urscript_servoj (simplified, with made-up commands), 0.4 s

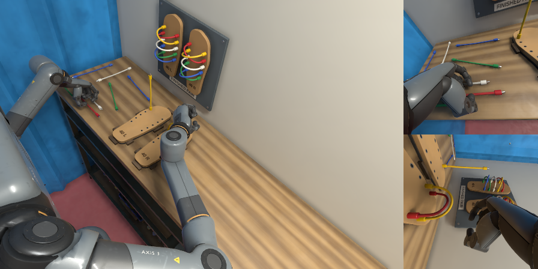R joints 56 54 -75 110 -18 -33 39, 631 4 136, 86 -1 -50, 19 93 30, 8, tips 17 29 108, 25 64 109, 6 44 75, -13 40 67. L joints -17 13 23 137 30 -92 23, 390 391 18, 2 -35 -94, -90 -42 14, 8, tips 17 -29 108, 25 -63 109, 6 -44 75, -13 -40 67. Torso joints 617. Base. Camera 166 -424 779, 51 42 -75, 75 -65 15
right: servoj([0.9766, 0.9490, -1.3147, 1.9249, -0.3223, -0.5757, 0.6855])
right: rq_move(233)
right: set_thumb([0.017, 0.029, 0.108])
right: set_index([0.025, 0.064, 0.109])
right: set_middle([0.006, 0.044, 0.075])
right: set_ring([-0.013, 0.040, 0.067])
left: servoj([-0.2964, 0.2197, 0.4082, 2.3910, 0.5308, -1.5998, 0.4033])
left: rq_move(233)
left: set_thumb([0.017, -0.029, 0.108])
left: set_index([0.025, -0.063, 0.109])
left: set_middle([0.006, -0.044, 0.075])
left: set_ring([-0.013, -0.040, 0.067])
set_torso([0.617])
set_base([0.000, 0.000, 0.0000])

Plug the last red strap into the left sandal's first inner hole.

right: rq_move(232)
right: set_thumb([0.017, 0.028, 0.107])
right: set_index([0.025, 0.065, 0.108])
right: set_ring([-0.013, 0.041, 0.067])
left: servoj([-0.3068, 0.2139, 0.3996, 2.3904, 0.5246, -1.5848, 0.3945])
left: set_thumb([0.018, -0.029, 0.107])
left: set_index([0.026, -0.063, 0.109])
left: set_ring([-0.013, -0.041, 0.067])
set_base([0.000, 0.000, -0.0001])
